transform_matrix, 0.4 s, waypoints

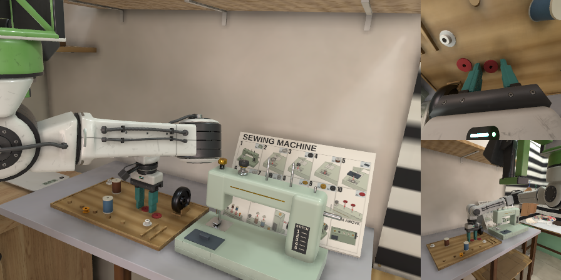R 809 185 22, 0 0 -100, -12 99 0, 42. Base. Camera 126 -556 540, 78 57 -27, 60 -79 6
matrix: -0.993 -0.121 -0.004 0.809 -0.121 0.993 -0.001 0.185 0.004 -0.001 -1.000 0.022; gripper: 0.042
base: 0.000 0.000 0.000

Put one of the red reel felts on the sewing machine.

matrix: -0.993 -0.121 -0.002 0.810 -0.121 0.993 -0.001 0.185 0.002 0.000 -1.000 0.021; gripper: 0.021
